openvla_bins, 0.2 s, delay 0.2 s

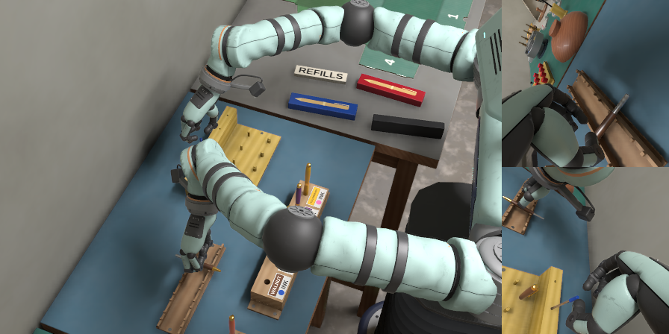R -101 -61 1348, 1 62 79, -79 49 -38, 8, tips 15 25 91, 15 54 92, 5 36 63. L -90 177 1266, 22 63 74, 38 -76 53, 7, tips 15 -25 90, 15 -53 92, 5 -36 63. Base. Camera 1999, 0 -62 -78

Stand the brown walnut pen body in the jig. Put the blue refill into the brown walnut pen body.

126 133 133 128 128 128 23 128 128 128 128 128 128 128 128 128 123 132 136 128 128 130 22 128 128 128 128 128 128 128 128 128 128 128 128
